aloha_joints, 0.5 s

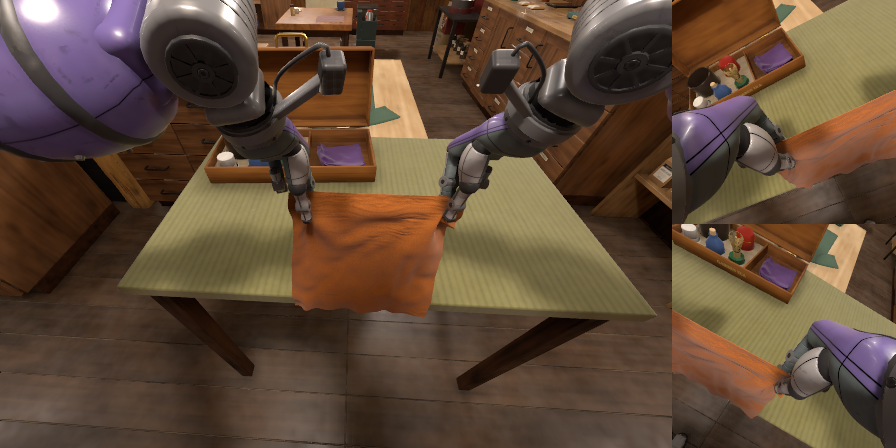R joints 138 57 -96 122 88 -76 67, 452 -142 184, -30 15 -94, 95 6 -30, 0, tips 12 39 125, 23 47 124, 6 50 126, -10 43 55. L joints 122 41 -77 123 79 -92 89, 439 58 184, -29 -18 -94, -95 -6 30, 0, tips 15 -39 125, 24 -49 125, 6 -47 126, -10 -43 55. Torso joints 363. Base. Head 3 48. Camera 184 4 441, 67 3 -74, 5 -100 0
[2.127, 0.723, -1.336, 2.154, 1.380, -1.605, 1.550, 0.00, 0.015, -0.039, 0.125, 0.024, -0.049, 0.125, 0.006, -0.047, 0.126, -0.010, -0.043, 0.055, 2.409, 1.002, -1.676, 2.135, 1.540, -1.320, 1.175, 0.00, 0.012, 0.039, 0.125, 0.023, 0.047, 0.124, 0.006, 0.050, 0.126, -0.010, 0.043, 0.055, 0.363, 0.000, 0.000, 0.000, 0.047, 0.837]

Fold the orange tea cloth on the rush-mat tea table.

[2.048, 0.704, -1.406, 2.018, 1.069, -1.452, 1.434, 0.00, 0.016, -0.056, 0.119, 0.022, -0.041, 0.122, 0.005, -0.040, 0.122, -0.011, -0.042, 0.056, 2.309, 0.926, -1.730, 1.986, 1.265, -1.109, 1.157, 0.00, 0.016, 0.057, 0.118, 0.021, 0.041, 0.122, 0.006, 0.042, 0.122, -0.010, 0.043, 0.056, 0.363, 0.000, 0.000, 0.000, 0.047, 0.837]
